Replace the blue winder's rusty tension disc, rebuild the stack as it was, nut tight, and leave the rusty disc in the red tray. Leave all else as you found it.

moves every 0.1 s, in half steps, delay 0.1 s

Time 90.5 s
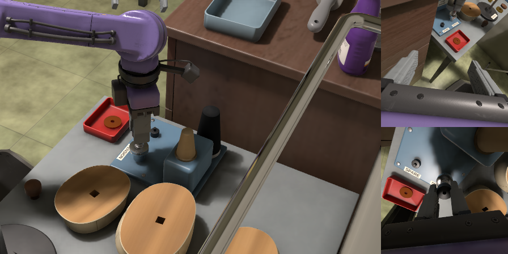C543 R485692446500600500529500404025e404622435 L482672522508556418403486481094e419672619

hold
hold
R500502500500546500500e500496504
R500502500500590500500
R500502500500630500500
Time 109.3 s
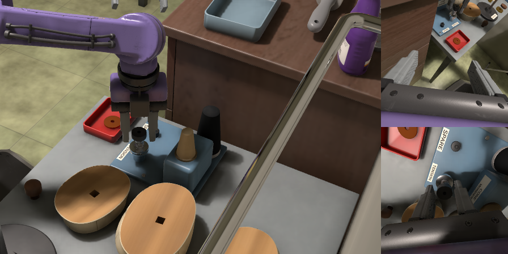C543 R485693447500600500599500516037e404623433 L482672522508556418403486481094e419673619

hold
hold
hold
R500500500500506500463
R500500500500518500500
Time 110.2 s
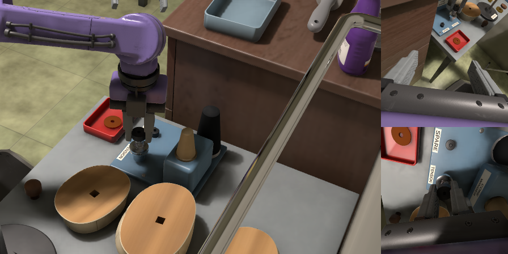C543 R485693447500600500597500476025e404622434 L482672522508556418403486481094e419673619

R500500500500636500500
R500500500500636500500
R500500500500638500500
R500500500500638500500
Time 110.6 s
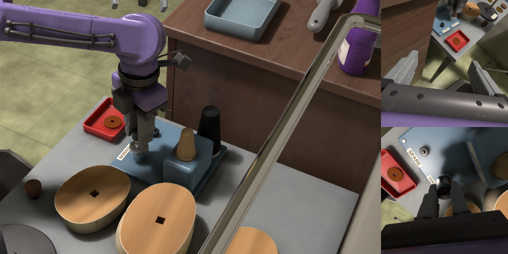C543 R485693446500600500553500415025e404622434 L482672522508556418403486481094e419673619

R500500500500638500500
R500500500500638500500
R500500500500638500500e501494507
R500500500500638500500
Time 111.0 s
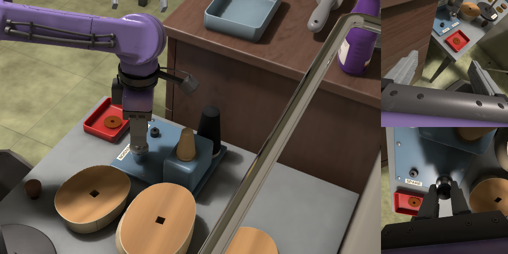C543 R485693446500600500478500402025e404622435 L482672522508556418403486481094e419673619

R500500500500638500500
R500500500500638500500
R500500500500638500500
R500500500500636500500e500492509
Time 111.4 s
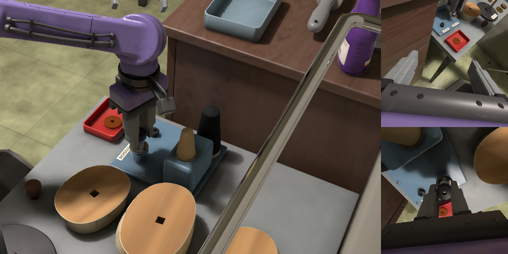C543 R485693446500600500411500454025e404621435 L482672522508556418403486481094e419673619

R500500500500636500500
R500500500500638500500
R500500500500638500500
R500500500500638500500
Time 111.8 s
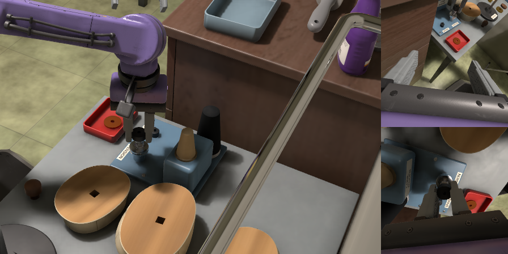C543 R485693446500600500402500520025e404620437 L482672522508556418403486481094e419673619

R500500500500638500500
R500500500500638500500
R500500500500638500500e501490513
R500500500500630500500
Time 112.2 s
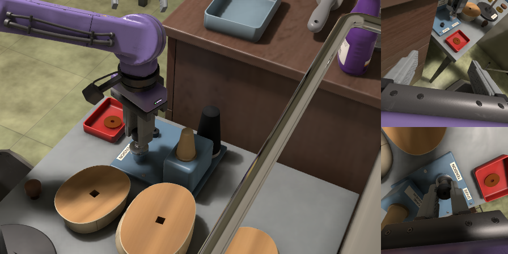C543 R485693446500600500444500583025e404619438 L482672522508556418403486481094e419673619

R500500500500594500500
R500500500500552500500
hold
hold
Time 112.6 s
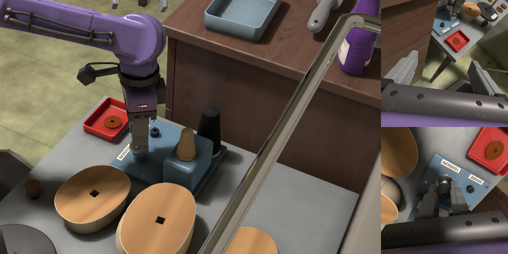C543 R485693446500600500482500598025e404618439 L482672522508556418403486481094e419673619

hold
hold
R500500500500494500512
R500500500500482500500
R500500500500446500500
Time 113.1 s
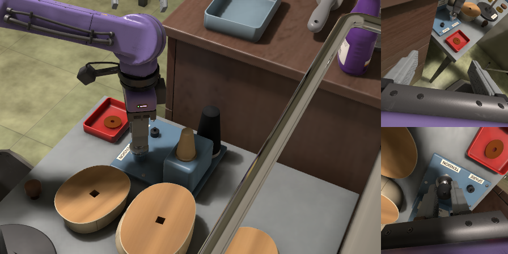C543 R485693446500600500480500598037e404618439 L482672522508556418403486481094e419673619

R500500500500410500500
R500500500500380500500
R500500500500368500500
R500498500500362500500
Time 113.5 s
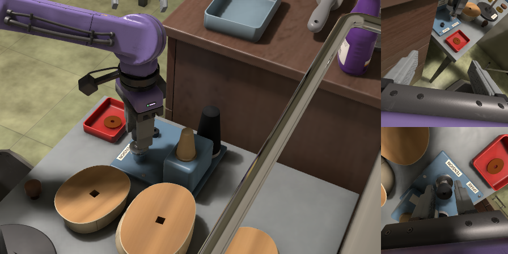C543 R485693446500600500437500578037e404619438 L482672522508556418403486481094e419673619

R500500500500362500500
R500500500500362500500
R500500500500362500500
R500498500500362500500e500500500
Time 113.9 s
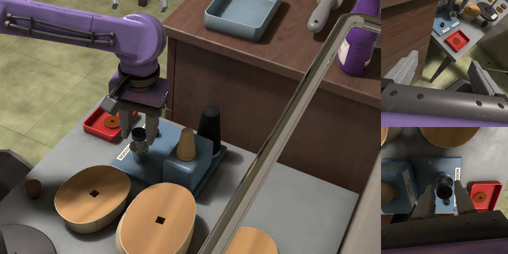C543 R485693447500600500400500502037e404620436 L482672522508556418403486481094e419673619

R498500499500362500500
R500500500500362500500
R500500500500362500500
R500500500500364500500
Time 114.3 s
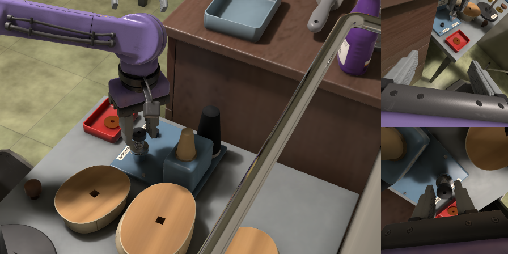C543 R485693447500600500421500438037e404621436 L482672523508556418403486481094e419673619

R500500500500364500500
R500500500501364498500
R500500500500362500500
R498500499500362500500
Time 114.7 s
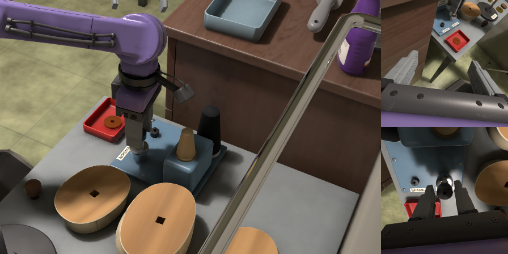C543 R485693447500600500487500401037e404622435 L482672522508556418403486481094e419673619

R498500499500362500500
R500500500502362501500
R500500500502362501500
R500500500500362500500e502500501
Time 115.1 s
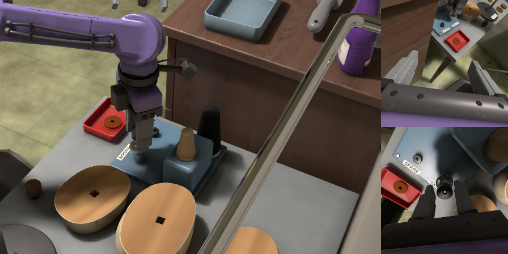C543 R485693447500600500568500426037e404623434 L482672522508556418403486481094e419673619

R500500500500362500500
R500498500500362500500
R500498500500370500500
R500500500500406500500
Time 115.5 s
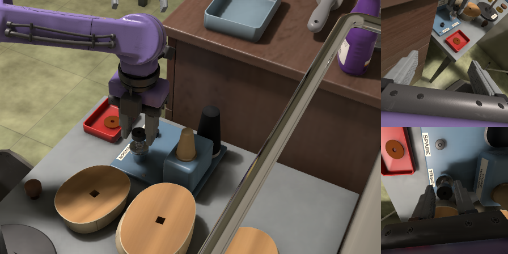C543 R485693447500600500600500495037e404623434 L482672522508556418403486481094e419673619

hold
R500500500500482500500
hold
hold
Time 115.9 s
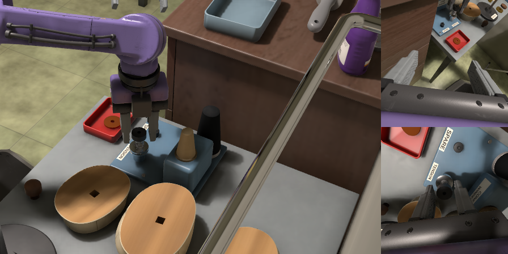C543 R485693447500600500598500517037e404623433 L482672522508556418403486481094e419673619

hold
R498500499500506500463
R498500499500518500500
R500500500500554500500
R500500500500592500500
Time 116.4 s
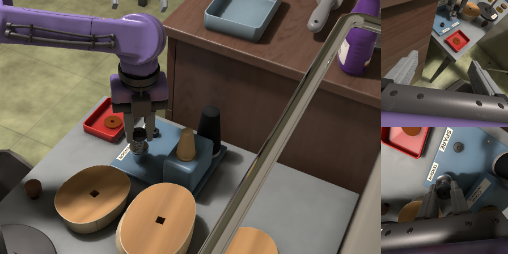C543 R485693447500600500599500512025e404623433 L482672522508556418403486481094e419673619

R500500500500622500500
R500500500500634500500
R500500500500636500500e499492506
R500500500500638500500
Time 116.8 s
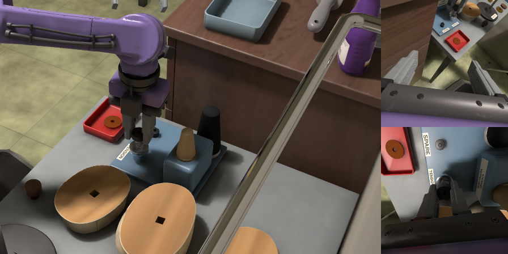C543 R485693447500600500586500450025e404623434 L482672522508556418403486481094e419673619

R500500500500638500500
R498500499500638500500
R498500499500638500500
R498500499500638500500
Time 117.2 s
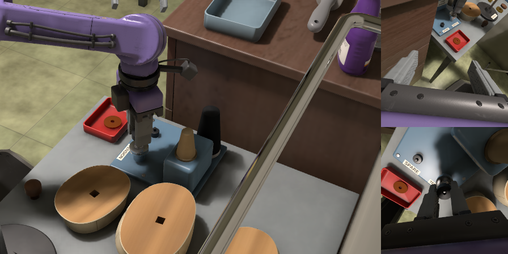C543 R485693446500600500526500404025e404622434 L482672522508556418403486481094e419673619

R498500499500638500500
R500500500500638500500
R500500500500638500500e500492509
R500500500500638500500
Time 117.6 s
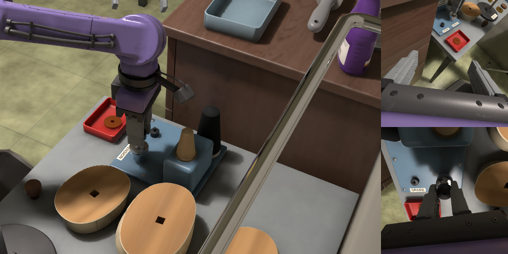C543 R485693446500600500443500418025e404621435 L482672522508556418403486481094e419673619

R500500500500636500500
R499500502500636500500
R499500502500638500500
R499500502500638500500
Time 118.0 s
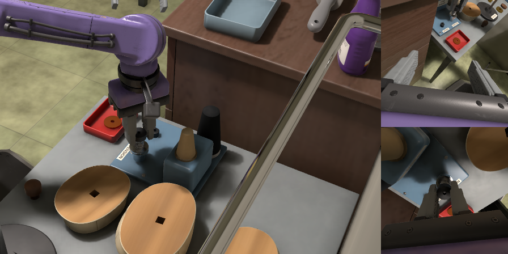C543 R485693446500600500404500472025e404620436 L482672522508556418403486481094e419673619

R499500502500638500500
R500500500500638500500e503492512
R500500500500638500500
R500500500500638500500
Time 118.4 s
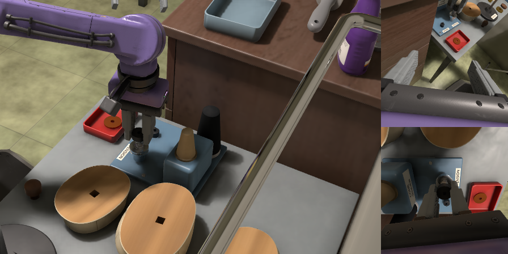C543 R485693446500600500417500556025e404619437 L482672522508556418403486481094e419673619

R500500500502638501500
R500500500502630501500
R500500500502594501500
R500500500502552501500
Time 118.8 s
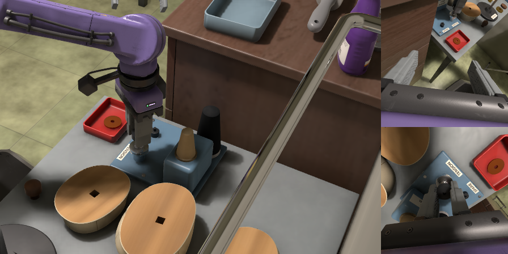C543 R485693446500600500475500597025e404618438 L482672522508556418403486481094e419673619

hold
hold
hold
R500500500500494500512
